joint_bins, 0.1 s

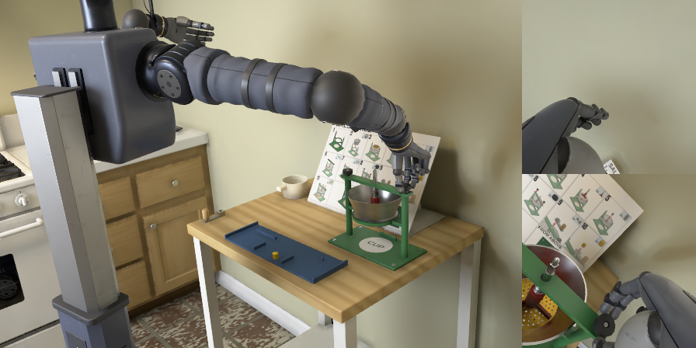R joints 17 83 -38 96 64 -35 26, 494 -515 210, 0 0 -100, 100 -9 0, 29, tips 15 25 124, 24 69 125, 6 69 125, -10 40 64, -21 38 58. L joints 56 38 -27 139 32 -91 133, 516 115 610, 59 -79 -19, -77 -62 16, 96, tips 15 12 123, 21 -106 124, 4 -106 125, -13 -107 122, -28 -104 102. Torso joints 918. Base. Camera -670 -989 693, 74 59 -33, 60 -79 -8

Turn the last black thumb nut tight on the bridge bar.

128 127 130 132 112 118 154 16 128 128 128 128 127 128 128 128 128 128 128 128 128 128 128 128 128 128 128 128 128 128 255 128 128 128 128 128 128 128 128 128 128 128 128 128 128 128 128 128 128 128
